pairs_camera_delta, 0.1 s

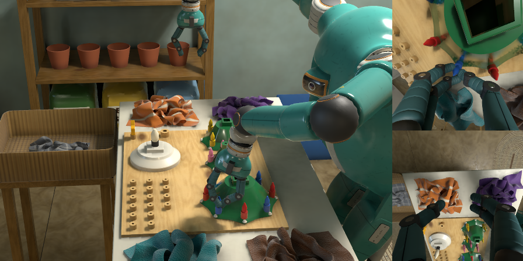R -19 -269 2112, -1 88 47, 99 -4 9, 47, tips 0 -32 145, 12 32 147, -12 31 147. L 61 178 1573, -27 86 43, 91 38 -19, 0, tips 0 8 144, 12 -12 147, -12 1 143. Base. Camera 1714, 1 -88 -47

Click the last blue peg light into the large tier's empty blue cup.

R: position x=+0 y=+1 z=+0 rotation rx=+0.0 ry=+0.0 rz=+0.0 grip=+1 thumb thumb_x=+0 thumb_y=+0 thumb_z=+0 index index_x=+0 index_y=+0 index_z=+0 middle middle_x=+0 middle_y=+0 middle_z=+0 | L: position x=+0 y=+11 z=+6 rotation rx=+0.0 ry=+0.0 rz=-0.1 thumb thumb_x=+0 thumb_y=-15 thumb_z=-7 index index_x=+0 index_y=+21 index_z=-10 middle middle_x=+0 middle_y=+6 middle_z=-4 | base forward=+0 left=+0 turn_left=+0.0
